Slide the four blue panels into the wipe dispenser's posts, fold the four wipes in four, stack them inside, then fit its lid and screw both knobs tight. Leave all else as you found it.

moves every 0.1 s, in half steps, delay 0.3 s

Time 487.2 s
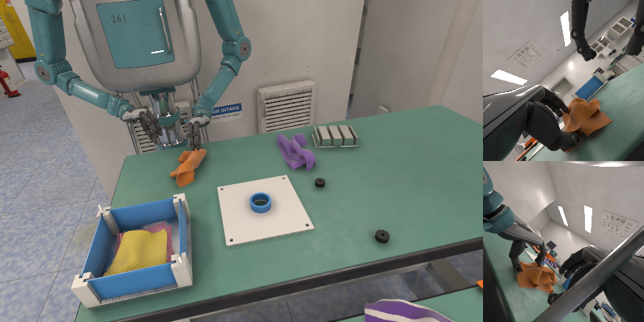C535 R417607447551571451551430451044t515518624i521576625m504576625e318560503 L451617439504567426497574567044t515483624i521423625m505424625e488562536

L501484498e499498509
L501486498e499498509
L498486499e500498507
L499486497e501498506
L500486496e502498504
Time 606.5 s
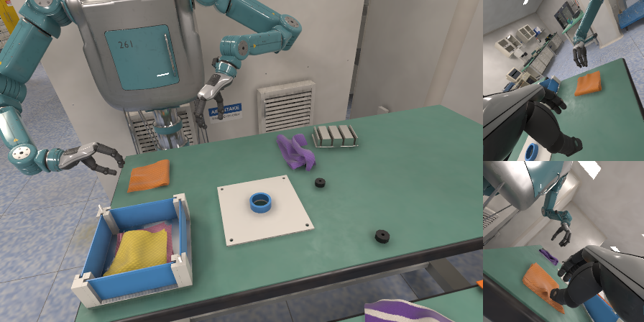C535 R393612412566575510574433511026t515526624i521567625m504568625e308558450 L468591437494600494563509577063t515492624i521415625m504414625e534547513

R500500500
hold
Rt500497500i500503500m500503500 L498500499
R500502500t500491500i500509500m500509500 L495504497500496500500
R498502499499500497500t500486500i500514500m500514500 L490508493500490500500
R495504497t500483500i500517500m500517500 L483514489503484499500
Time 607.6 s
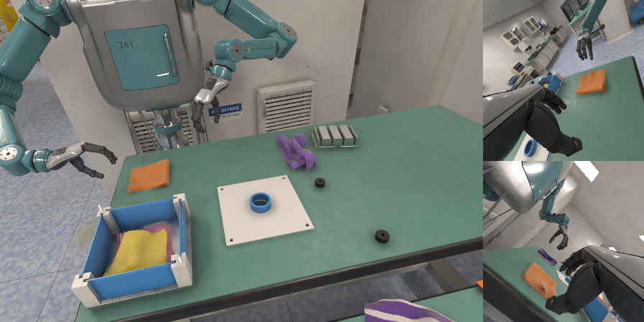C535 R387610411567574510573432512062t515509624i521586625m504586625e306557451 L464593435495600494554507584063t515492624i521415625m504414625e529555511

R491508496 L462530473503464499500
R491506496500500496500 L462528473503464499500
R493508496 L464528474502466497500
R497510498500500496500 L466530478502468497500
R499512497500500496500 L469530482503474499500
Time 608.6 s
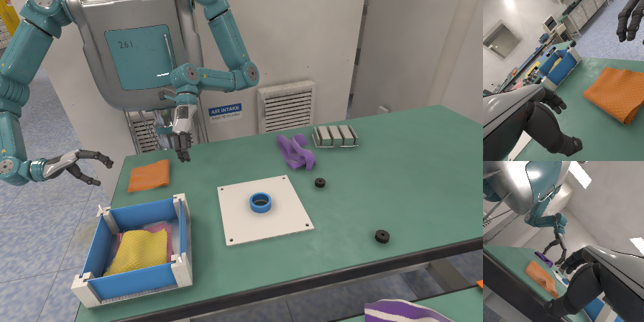C535 R384614409573568510567427510069t515505624i521589625m504589625e311561451 L446609423500600498497502600063t515492624i521415625m504414625e492580502

R509518501501500498500 L479528491503488499500
R511516502501500498500 L482524495501492498500
R512516503 L483520496500496500500
R515514503 L485516497
R513512501 L486510496
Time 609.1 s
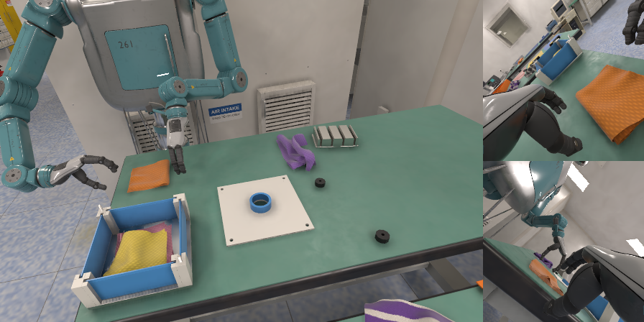C535 R387619409575565511564424509069t515505624i521589625m504589625e317564450 L440618420500600500483500599063t515492624i521415625m504414625e482583501

R509510501 L486506496
R506506502 L483504496500498500500e492502490
R508502503 L482502498
R506502502 L482500495
R506500502 L481500497
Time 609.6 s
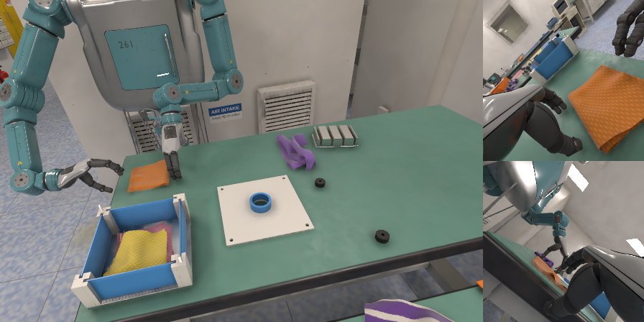C535 R390623410576564511564423509069t515505624i521589625m504589625e321566449 L436621419500600500482500598063t515492624i521415625m504414625e478583500

R504500500 L479500496
R504500500 L479500496
L477500495
L476500496
R502500501 L474500495
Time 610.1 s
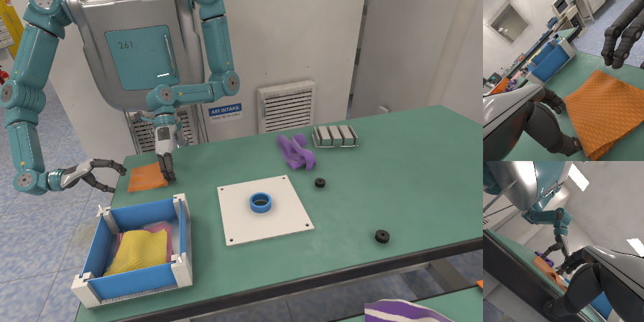C535 R391623410576564511564423509069t515505624i521589625m504589625e321567449 L431622418500600500481500598063t515492624i521415625m504414625e474584497

L474500495
L474500495
L474500495
L474500495
L476500494
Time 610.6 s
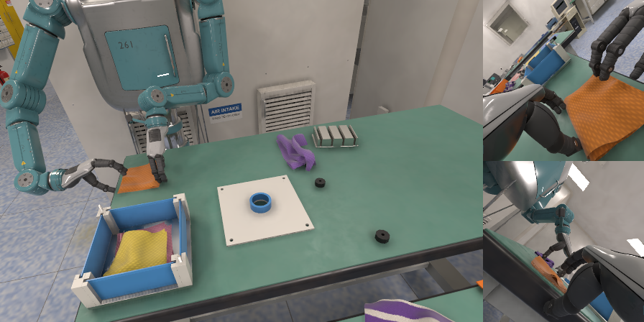C535 R392623410576564511564423509069t515505624i521589625m504589625e322567449 L425622417500600500481500598063t515492624i521415625m504414625e469584495

L479500496e491496485
R503500499 L481500497e499494483
L488500497e504494483
L491500499e504496486
hold
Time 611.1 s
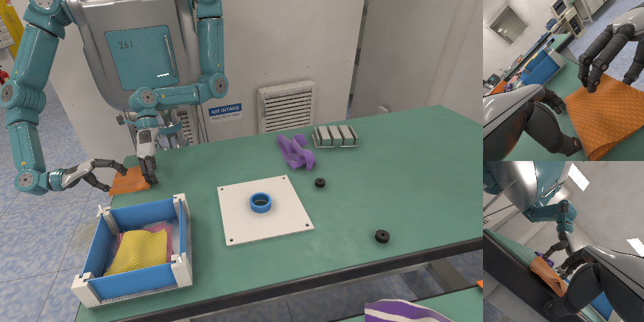C535 R392623410576564511564423509069t515505624i521589625m504589625e322567449 L418622416500600500481500598063t515492624i521415625m504414625e464583492

hold
L500500500
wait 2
R499498502
R499496502498502499500
R499494502 L500500500500502500500
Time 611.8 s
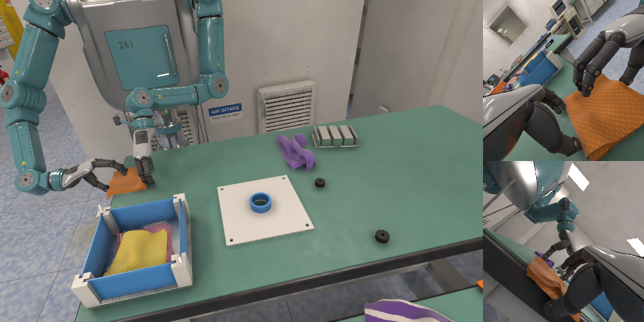C535 R392623410576564511564423509069t515505624i521589625m504589625e322567449 L416622415500600500481500598063t515492624i521415625m504414625e465582490

R501492503
R501490503
R501488503
R499486502 L497500501
R499486502
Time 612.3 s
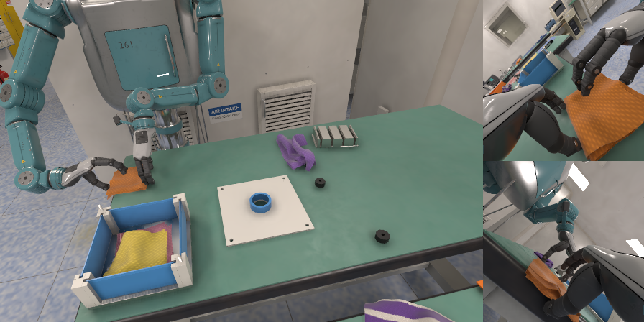C535 R392622411576564510563423509069t515505624i521589625m504589625e320566450 L416622415500600500482500598063t515492624i521415625m504414625e465582490

R499490502 L496500500
R500494500 L494500498
R500496500 L491500499
L489500498
L489500498e498496492
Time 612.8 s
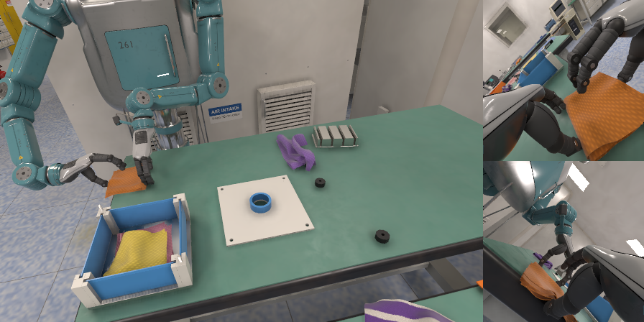C535 R392619411576564510564423509069t515505624i521589625m504589625e316565451 L416622415500600500482500598063t515492624i521415625m504414625e465582490

L489498498e503496488
L494500498e507496485
L496500500e508496488
R500498500
hold
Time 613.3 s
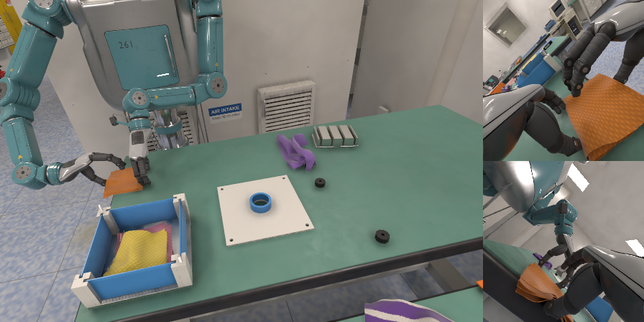C535 R392618411576564510563423509069t515505624i521589625m504589625e316565451 L413622415500600500482500598063t515492624i521415625m504414625e464581488

hold
hold
R498500499502500501500t500505500i500495500m500495500
hold
R496502500t500505500i500495500m500495500
R496504500t500505500i500495500m500495500
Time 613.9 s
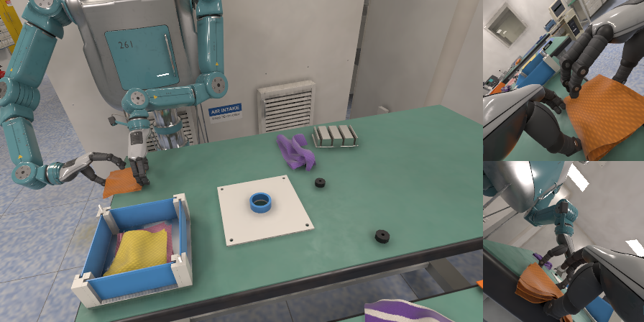C535 R392618411576564510563423509069t515505624i521589625m504589625e316565451 L413622415500600500482500598063t515492624i521415625m504414625e465581486

R496504500t500504500i500495500m500495500
Rt500504500i500495500m500495500
R497502498t500504500i500495500m500495500 L504496500
R496504500t500504500i500495500m500495500 L512488503
R496504500t500504500i500495500m500495500 L522480507500502500500
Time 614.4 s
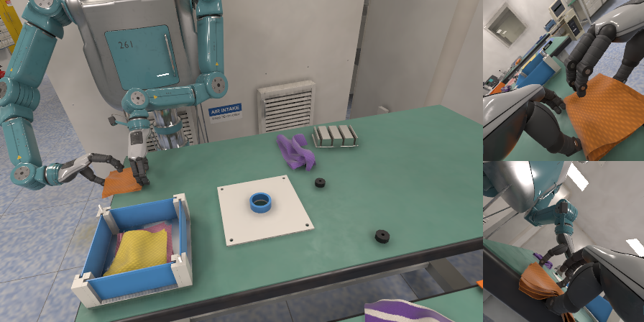C535 R391619411576564510564423509053t515512624i521580625m504580625e316565451 L413622415500600500482500598063t515492624i521415625m504414625e465581486

Rt500504500i500495500m500495500 L531472511498504499500
R496502500t500504500i500495500m500495500 L539464513498508499500
R496502500t500504500i500495500m500495500 L547462516498510499500
R496502500t500504500i500495500m500495500 L549462520497514501500
R497502501t500504500i500495500m500495500 L551462521497516501500
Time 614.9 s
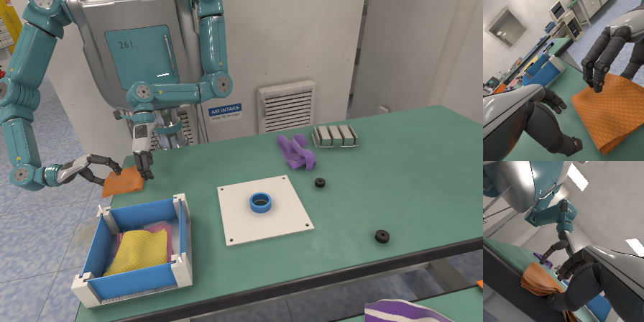C535 R390619411576564510564423509040t516518624i521573625m504573625e317565451 L418617416500600499484501599063t515492624i521415625m504414625e469581487

R496504500t500505500i500495500m500495500 L551462521497518501500e567492510
R496504500t500505500i500495500m500495500 L549464520498518499500e566488509
R497504498t499505500i500495500m500495500 L549464520497518498500e563484512
R496502500t499505500i500495500m500495500 L549466520497520501500
R497502501t500505500i500495500m500495500 L549472520497522501500
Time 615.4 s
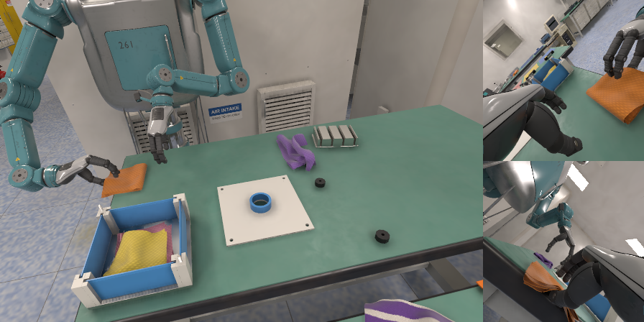C535 R389620411576564510564423509027t516523624i521565625m504565625e317565451 L431606422499600496498504600063t515492624i521415625m504414625e484581492

R496502500t500505500i500495500m500495500 L547478519498522499500
R496504500t500505500i500495500m500495500 L545482519500524500500
R496504500t500505500i500495500m500495500 L545484519499528502500
R496502500t500505500i500494500m500495500 L546484520499528502500
R497502498t500505500i500494500m500495500 L546484520500528500500
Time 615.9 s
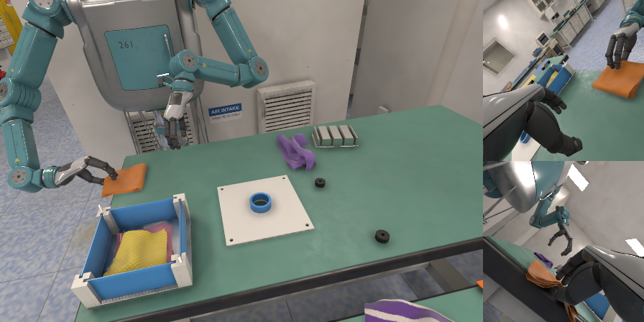C535 R388621411576564510564423509012t515531625i521558626m504558625e317565451 L444599427499600494517506598063t515492624i521415625m504414625e502575496

Rt500506500i500494499m500495500 L545484519500528500500
Rt500506500i500494499m500494500 L545484519499528502500
Rt500508499 L545486519499528502500
R499500502t501511497i499492497m500495498 L545486519499526502500
Rt501519494i498487495m501493496 L540486516499524502500
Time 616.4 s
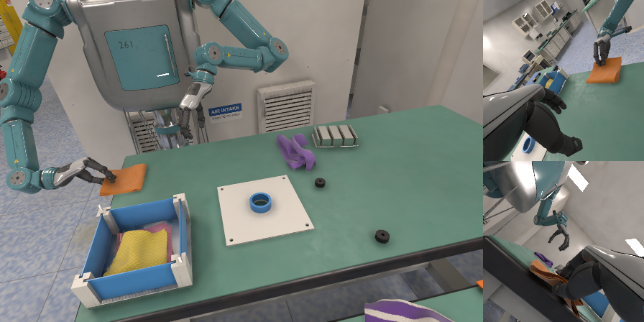C535 R387621410576564510564423509001t515535625i521552626m504551626e318565451 L456594432497600493542507590063t515492624i521415625m504414625e521563503

Rt502525490i498484493m501490494 L533488515500520500500
L524492511500514500500
L517494506500510500500
hold
hold
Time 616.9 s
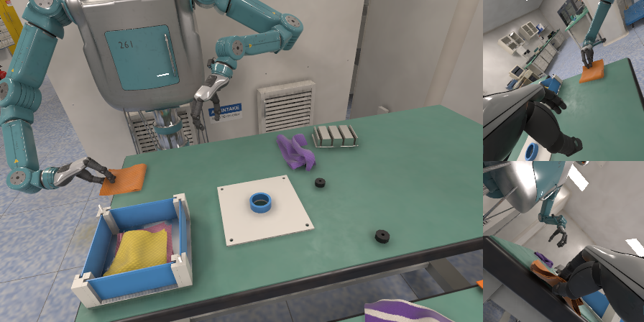C535 R387621410576564510564423509000t515535626i521551626m504550627e318565451 L466591437495600493561509579063t515492624i521415625m504414625e534546509

hold
R503496499
R504490500501500503500
R506482502500500504500
R506474502498502506500
R509466501500502507500
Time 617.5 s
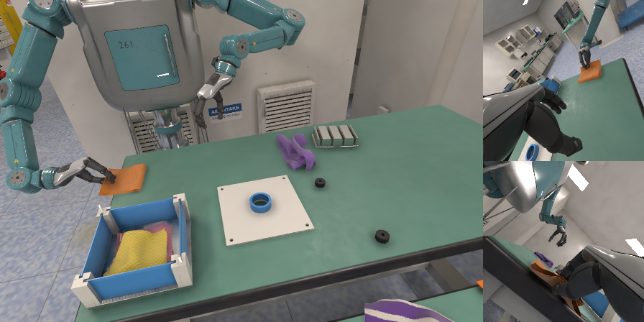C535 R387621410576564510564423509000t515535625i521551626m503550627e317565451 L467590437495600493563509577063t515492624i521415625m504414625e536542510

R513460501500502507500
R516454498499502509500
R515450495498504511500
R515446488500506512500
R517442485500506512500
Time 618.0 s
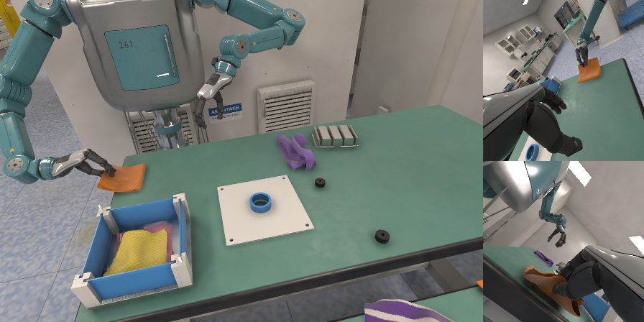C535 R389614411572569509568427508000t515535625i521551626m503550627e310561452 L467590437495600493563509577063t515492624i521415625m504414625e536542510

R518438483500508512500
R519436481500508512500
R519438479500510512500
R520442477498512511500
R524448475500518507500
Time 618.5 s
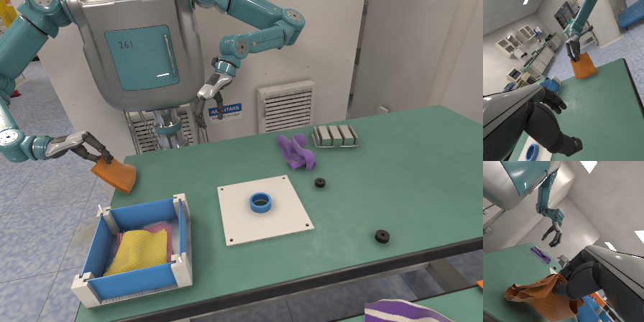C535 R394600407564576505576436505000t515535625i521551626m503550626e302552450 L467590437495600493563509577063t515492624i521415625m504414625e536543510

R526454471500522504500
R528462468501528503500
R530468465499532502500
R532470461500534500500
R534470462500536500500
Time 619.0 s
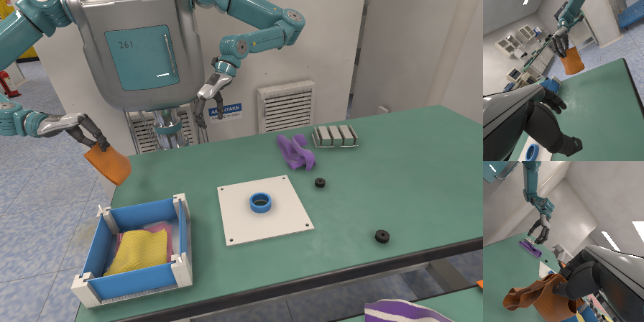C535 R399585401558582496581442494000t515535625i521551626m503550626e299542445 L467590437495600493563509577063t515492624i521415625m504414625e536543510

R533470467500534500500
R528470468498530499500e532404442
R526474464500532500500
R528478461500534500500
R532480454499536502500
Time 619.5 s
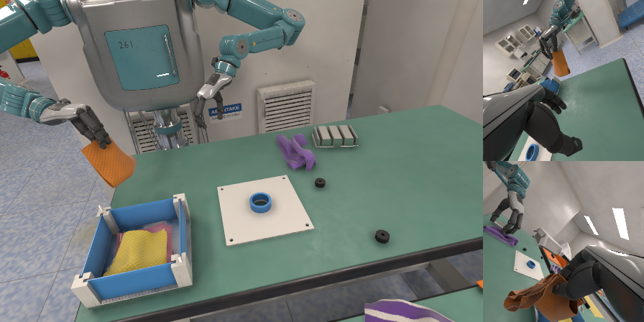C535 R408577391553582480576443470000t515535625i521551626m503550626e302528435 L467590437495600493563509577063t515492624i521415625m504414625e536543510

R533488450499536502500
R534494443497536501500
R537500438498536499500e574494470
R540502435498536499500t503525491e581496471
R541502433497534498500e582502477
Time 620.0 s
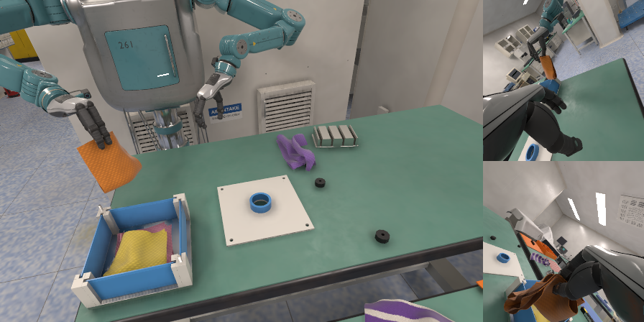C535 R415571379545582464563443448000t515535625i521551626m503550627e316512423 L467590437495600493563509577063t515492624i521415625m504414625e536543510

R539504432496534500500
R539502432496536500500
R541504433498536499500
R541506433498536499500
R539504437497532498500
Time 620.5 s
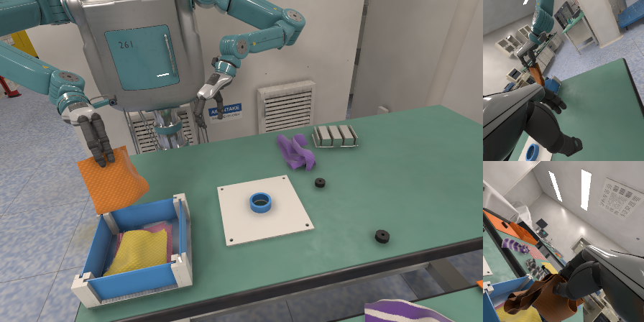C535 R424572361532581450544441432000t514535625i521551626m503550627e336512416 L467590437495600493563509577063t515492624i521415625m504414625e536542510

R535504446497528498500
R526504460498522499500
R518502471498516499500
R508502484498510499500
R503502495
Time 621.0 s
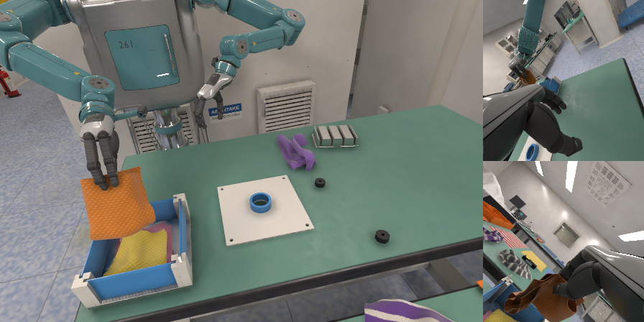C535 R433573344516579441521439424000t514535625i521551626m503550627e359519416 L467590437495600493563509577063t515492624i521415625m504414625e536543510

hold
hold
hold
hold
hold
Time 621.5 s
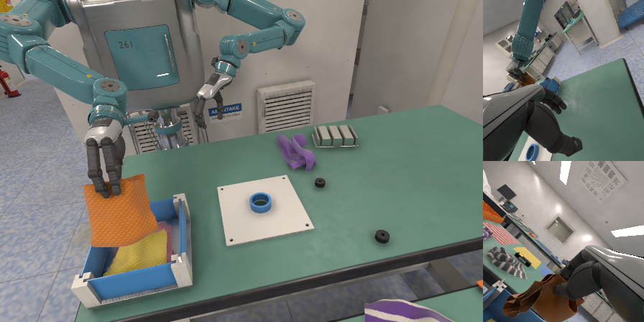C535 R436573340511579440515439422001t514535625i521551626m503550627e366522418 L467590437495600493563509577063t515492624i521415625m504414625e536542510

hold
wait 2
R500504496
R502508494
R504516491498500499500
R506522487
